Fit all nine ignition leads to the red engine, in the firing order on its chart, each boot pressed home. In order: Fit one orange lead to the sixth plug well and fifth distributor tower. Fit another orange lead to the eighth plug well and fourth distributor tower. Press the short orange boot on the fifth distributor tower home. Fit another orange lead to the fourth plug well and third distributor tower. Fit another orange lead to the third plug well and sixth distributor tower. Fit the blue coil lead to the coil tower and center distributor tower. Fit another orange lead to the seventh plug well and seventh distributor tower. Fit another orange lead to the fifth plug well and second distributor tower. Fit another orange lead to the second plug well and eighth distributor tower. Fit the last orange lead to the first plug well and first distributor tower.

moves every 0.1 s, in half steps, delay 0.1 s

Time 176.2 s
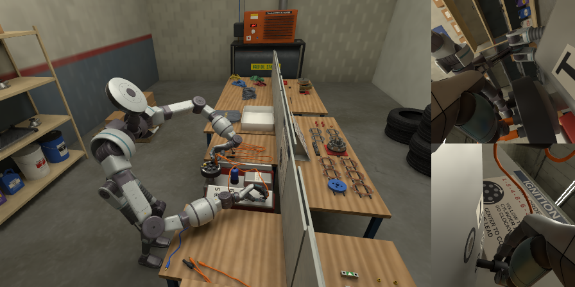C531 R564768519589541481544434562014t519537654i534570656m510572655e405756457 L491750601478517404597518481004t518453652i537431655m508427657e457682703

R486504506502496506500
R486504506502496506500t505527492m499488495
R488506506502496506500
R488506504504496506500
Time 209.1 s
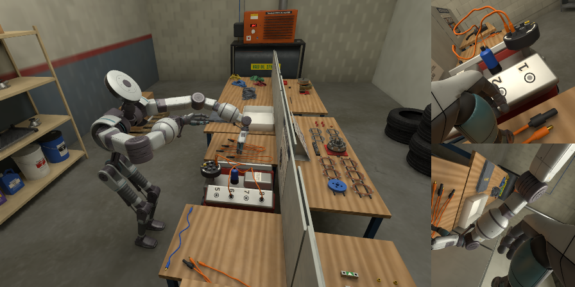C531 R476681624598516507493500600045t521525653i534591654m509591654e402649484 L540771660489599498516504599035t521469654i533414655m509414655e456678714

L472518499t500498500i500503500m500503500
L446534498500498500500t500492498i500504499m500504499
L436544500t500498500i500502500m500502500
L444540502498498500500i500501500m500501500e476508553
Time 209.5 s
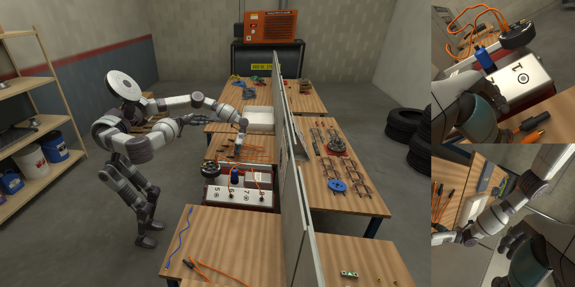C531 R476681624598516507493500600045t521525653i534591654m509591654e402649484 L531777659489599498515504599027t522464653i533417654m509417654e453676722

L462534501e483516535
L482526499e489516518
L494522498
L496524500
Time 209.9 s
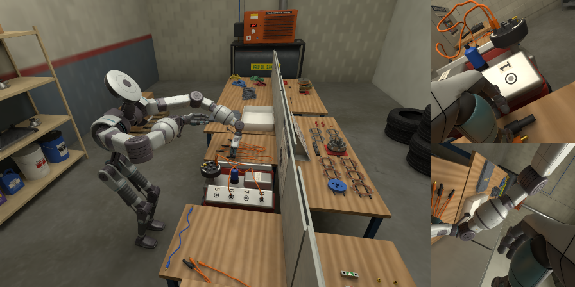C531 R476681624598516507493500600045t521525653i534591654m509591654e402649484 L526783659489599497515505599029t521467653i533417655m509417655e451680727

L496524500
L496522500
L498514502
hold
